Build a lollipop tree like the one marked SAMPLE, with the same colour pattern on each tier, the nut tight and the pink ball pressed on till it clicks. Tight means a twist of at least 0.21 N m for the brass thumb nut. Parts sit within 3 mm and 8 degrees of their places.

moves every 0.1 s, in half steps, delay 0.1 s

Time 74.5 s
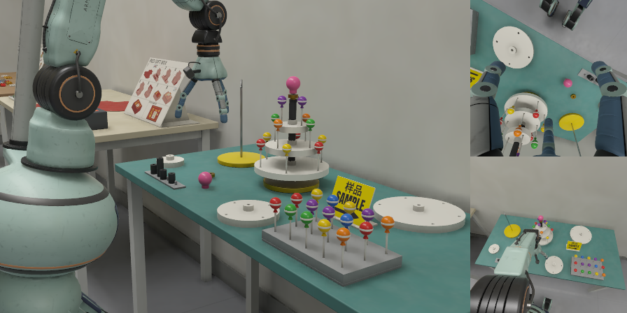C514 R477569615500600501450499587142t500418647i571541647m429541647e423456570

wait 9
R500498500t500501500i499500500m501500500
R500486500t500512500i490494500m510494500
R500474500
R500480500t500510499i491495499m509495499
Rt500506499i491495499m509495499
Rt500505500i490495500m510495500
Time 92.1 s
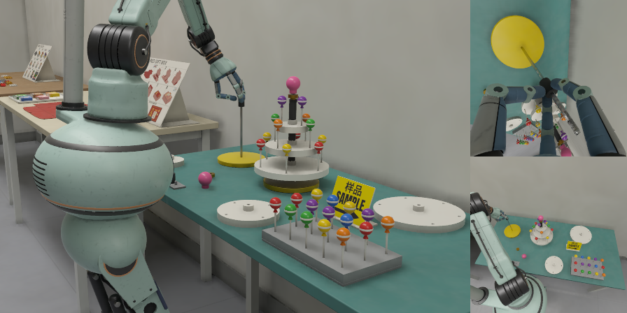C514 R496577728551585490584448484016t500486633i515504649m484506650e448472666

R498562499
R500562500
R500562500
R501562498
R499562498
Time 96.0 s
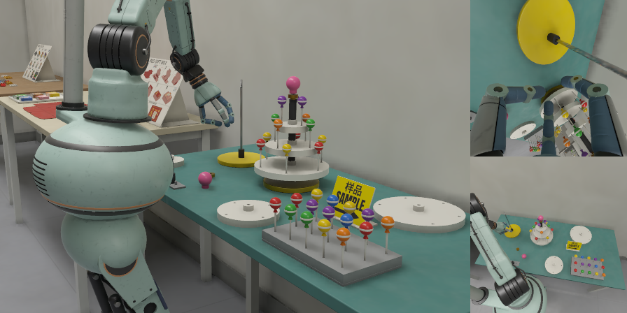C514 R484592708551585492583448480037t500486633i528515647m472516647e445468664

R530458377500510500500
R532460378500510500500
R534462379502510499500
R535462379501510498500
R537464380500508500500
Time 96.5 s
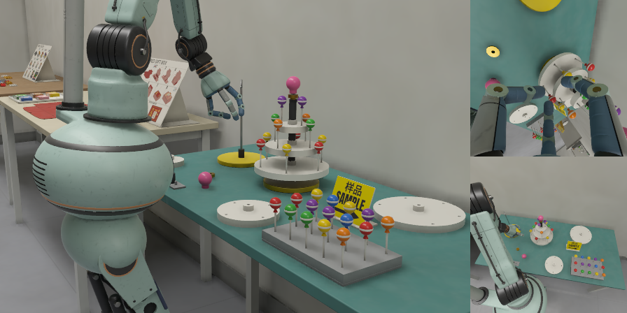C514 R493581674551586491581449472037t500486633i528515647m472516647e450451642

R545468382500508500500
R555472385500510500500
R568476391500512500500
R578480396498512499500
R590488407498510499500
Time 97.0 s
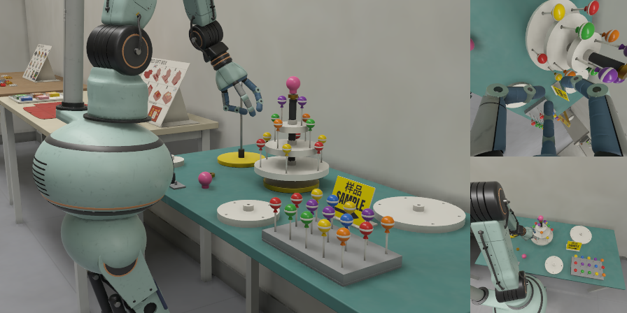C514 R506573643550586488579450465037t500486633i528515647m472516647e452441620

R602494415498510499500
R609498426499510498500
R612504431497512497500
R615510436496512499500
R617516441496512499500
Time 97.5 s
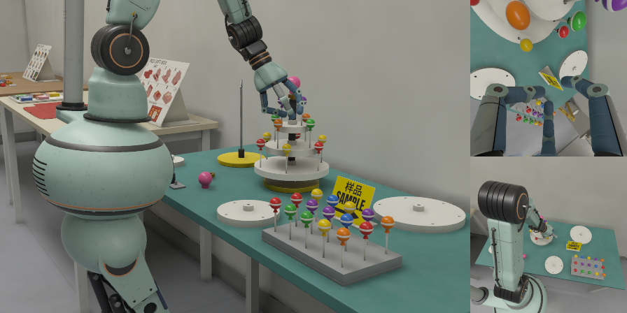C514 R534571620548586483575449458037t500486633i528515647m472516647e464443612

R618524445496512499500
R617530449496510499500
R616542453495512496500
R615552457495512496500
R610562459494512498500
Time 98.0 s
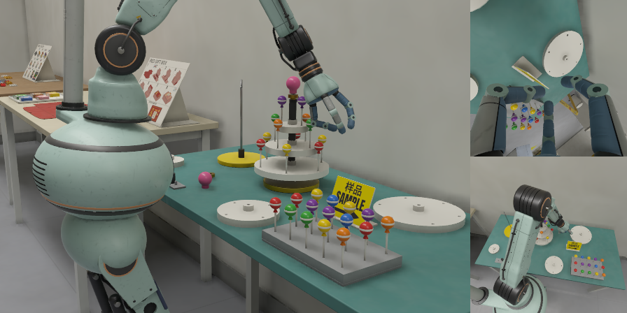C514 R565579606546585475570448451037t500486633i528515647m472516647e486457610

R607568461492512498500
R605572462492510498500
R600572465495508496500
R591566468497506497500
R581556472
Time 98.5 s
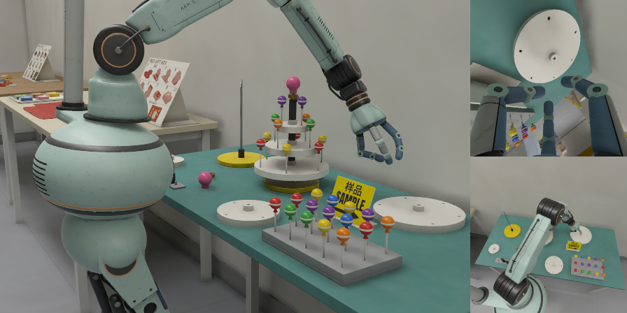C514 R594597595543584466565445447037t500486633i528515647m472516647e507483608

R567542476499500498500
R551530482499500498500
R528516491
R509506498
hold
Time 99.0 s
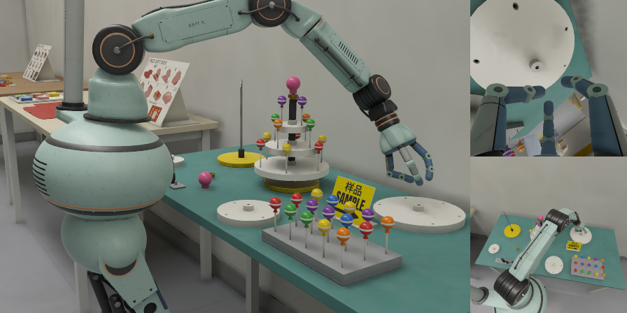C514 R610607589542583464563444446037t500486633i528515647m472516647e515502605

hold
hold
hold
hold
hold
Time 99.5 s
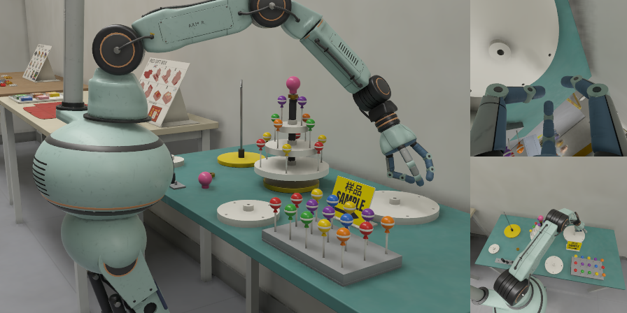C514 R610607589543583464563444447037t500486633i528515647m472516647e515502605

hold
hold
R492504514
R478510531
R464516550
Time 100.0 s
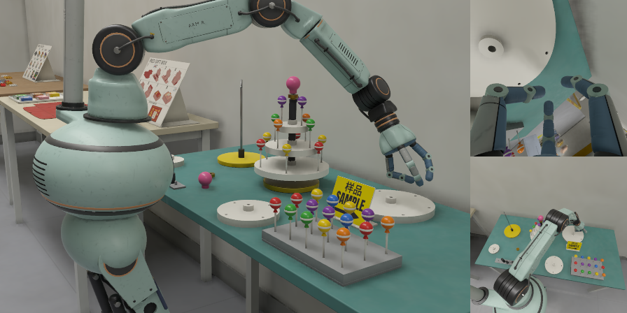C514 R609607591543583464563444447037t500486633i528515647m472516647e515502606

R455518562
R461516553
R476510533
R490506514
hold
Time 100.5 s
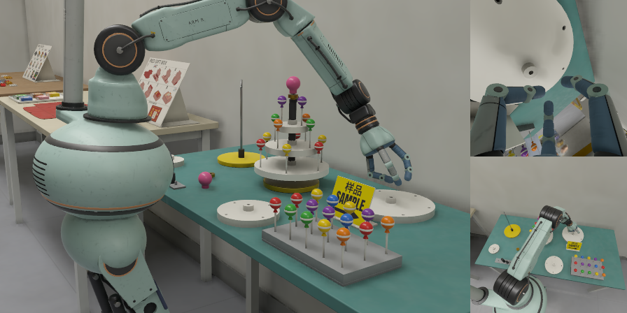C514 R600611603543582464563443447037t500486633i528515647m472516647e513499613

R499500502
hold
R498502501
R488514511
R479528523
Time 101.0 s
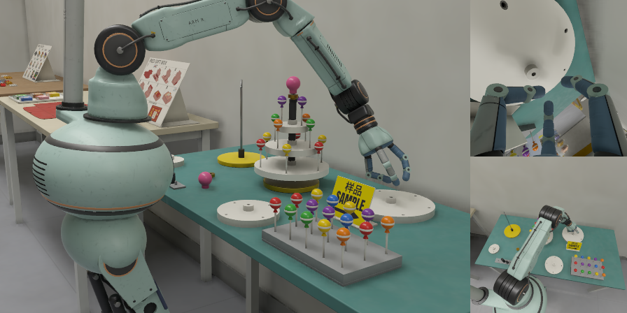C514 R599611604543583464563444447037t500486633i528515647m472516647e512499614

R485540516
R494548505
R502542499
R505528497
R504516495
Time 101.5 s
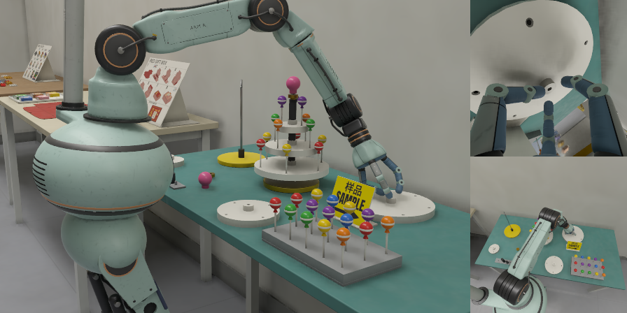C514 R596622607543583464563444447037t500486633i528515647m472516647e514505616

R504510495
R502508499
R502506501
R500502500
hold
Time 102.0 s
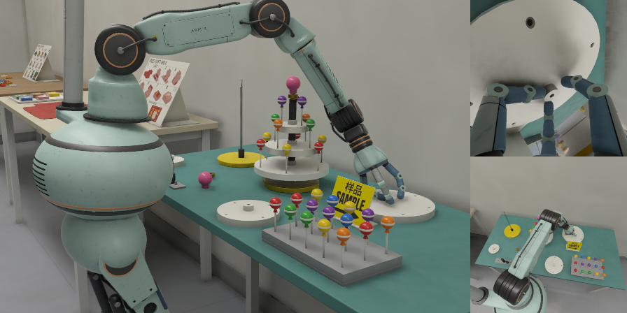C514 R597625606543583464563444447036t500486632i528515647m472516647e515508616

hold
Ri492496500m508495500
Ri489494500m511494500
Ri482490492m518490492
Ri482490492m518490492
Ri483490490m517490490
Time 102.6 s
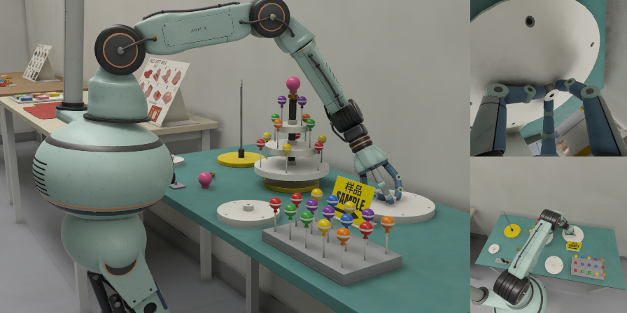C514 R597625606543583464563444447021t500486632i518510645m482510645e515508616

Ri483491490m518491490
Rm518492490
hold
R500502500500500500500
hold
hold
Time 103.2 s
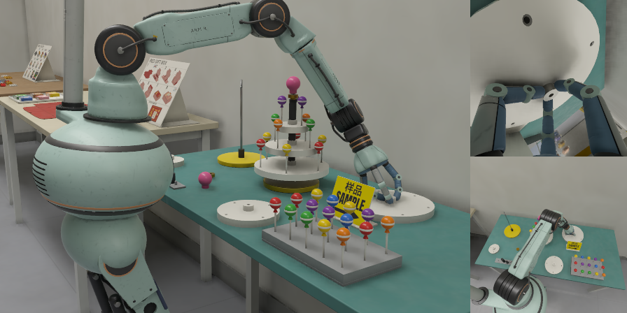C514 R597625606543583464563444446020t500485632i517509645m482509645e515508616

R500488500
R499470502
R501450504500500500500
R497438510
R494434515500498500500
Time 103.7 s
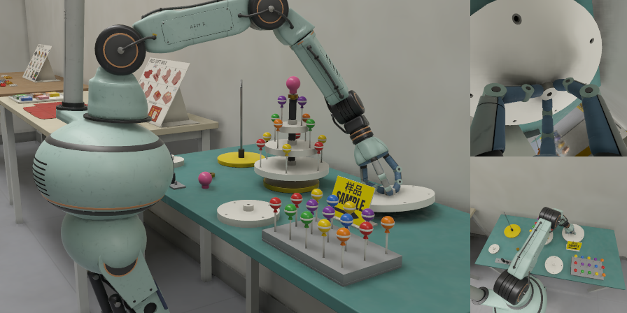C514 R597617607542583464563444446021t500482634i518506644m483507644e513503616

R491440516500496500500
R495464511t500504498
R496488505
hold
hold
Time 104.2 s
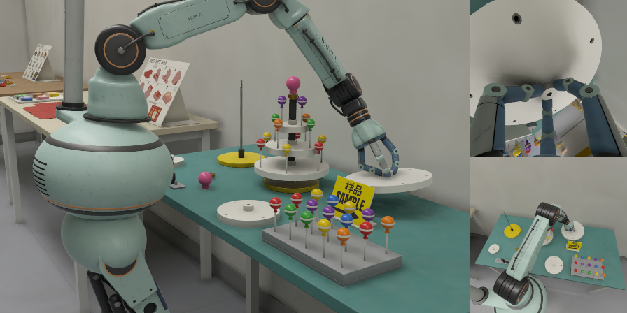C514 R595607610543583465564444447020t500482634i518506644m483507644e510494616

R494468513499498502500
R485436529501494502500
R479412544501492502500
R474402553501490502500
R471394562503488503500
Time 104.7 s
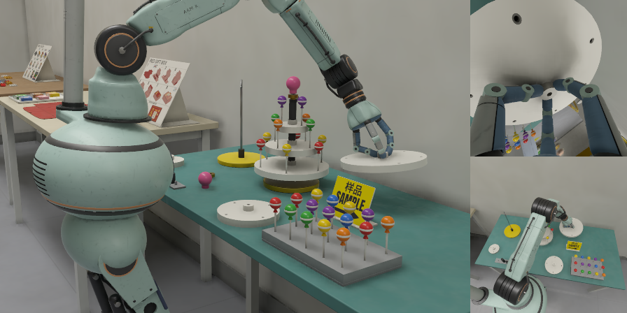C514 R592593617544584468568446450020t500482634i518506644m483507644e505484618

R469390564503486505500
R469390564503488505500
R471390564501488504500
R471388564501488504500
R468388566503490505500
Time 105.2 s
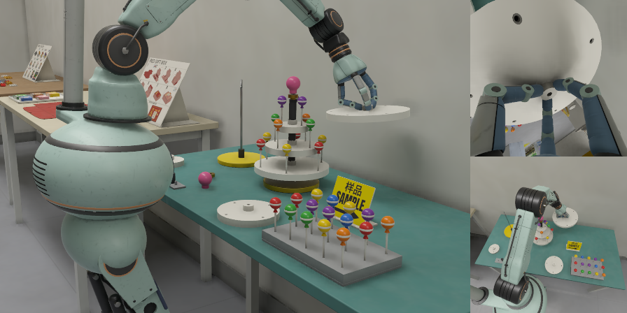C514 R584564634544586475575449458020t500482634i518506644m483507644e490465621

R465394569501490502500
R462398574501490502500
R452408580501490502500
R441422587501490502500
R433444595501492502500
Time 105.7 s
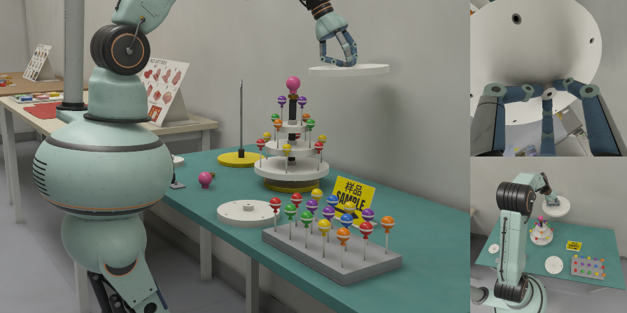C514 R572537654545587481580451465020t500482634i518506644m483507644e476454623

R423468598501492502500
R417490599501492502500
R415504598501492502500
R414514596501492502500
R410520593501494502500
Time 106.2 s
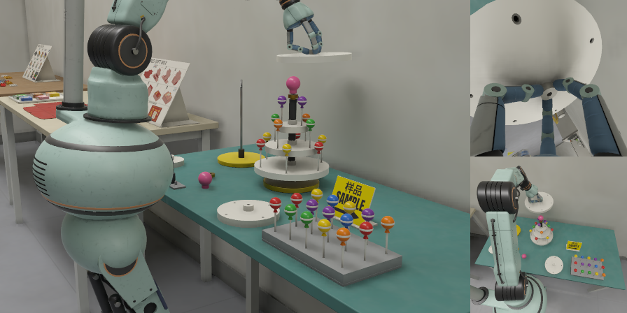C514 R550533681544588485584453471020t500482634i518506644m483507644e466451630

R410524588501494502500
R410526588501494502500
R408524588501494502500
R406522587501494502500
R405524583
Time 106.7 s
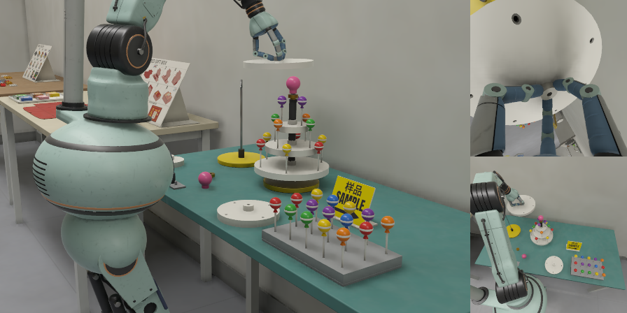C514 R524539705544589488586455476020t500482634i518506644m483507644e458453641

R406526579500496500500
R417530569
R428532560
R444528548
R459522534
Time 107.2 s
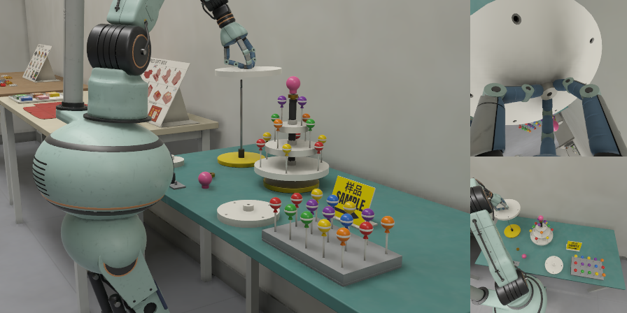C514 R501548725544589488586455478020t500482634i518506644m483507644e451460654

R478512517
hold
hold
R500496500
R500498500501500502500
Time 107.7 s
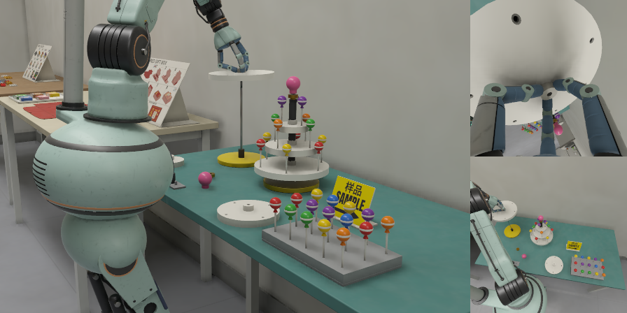C514 R497550728544589489586455478020t500482634i518506644m483507644e449463658

R500502500
R501504498503498503500
R500506500
R500508500
R498510499
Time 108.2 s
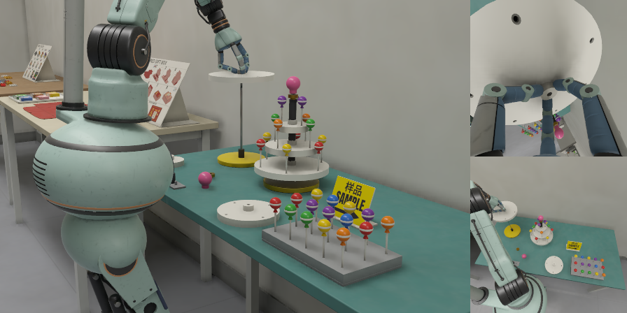C514 R497552728542590491587457478020t500482634i518506644m483507644e449462657

R498510499
R500508500
R500508500
R500508500
R498506499
